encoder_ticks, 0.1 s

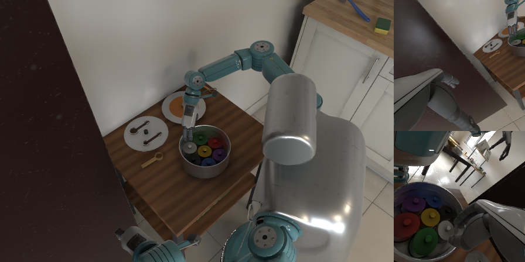R joints 98 54 -93 102 117 -60 -56, 480 -175 109, 0 2 -100, -8 100 2, 26, tips 15 26 124, 24 67 126, 7 67 125. L joints 73 96 -20 126 107 -84 17, 387 360 338, 0 0 -100, -94 34 0, 96, tips 15 12 123, 21 -106 124, 4 -106 125. Torso joints 204. Base. Camera 184 527 1116, 22 -57 -79, -93 -36 0
3162,2666,994,3211,3376,1367,1409,26,15,26,124,24,67,126,7,67,125,2875,3136,1820,3483,3261,1091,2245,96,15,12,123,21,-106,124,4,-106,125,204,0,0,2048

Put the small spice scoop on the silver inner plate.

3177,2733,999,3189,3402,1335,1365,26,15,26,124,23,68,125,7,67,125,2875,3134,1821,3482,3260,1089,2246,96,15,12,123,21,-106,124,4,-106,125,204,0,0,2048
